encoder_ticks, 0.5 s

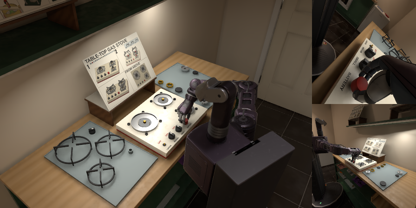R joints 81 57 -94 89 123 -71 -84, 451 -200 876, 0 0 -100, -28 96 0, 27, tips 13 19 105, 20 58 105, 5 58 105, -9 34 56, -18 33 50. Torso joints 632. Base. Camera -372 504 1873, 65 -41 -64, -53 -85 0
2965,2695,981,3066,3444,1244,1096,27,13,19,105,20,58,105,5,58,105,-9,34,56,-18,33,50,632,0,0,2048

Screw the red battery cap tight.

3005,2822,903,3290,3185,1569,1717,9,14,37,101,19,50,103,5,51,103,-9,34,54,-18,33,48,632,0,0,2048
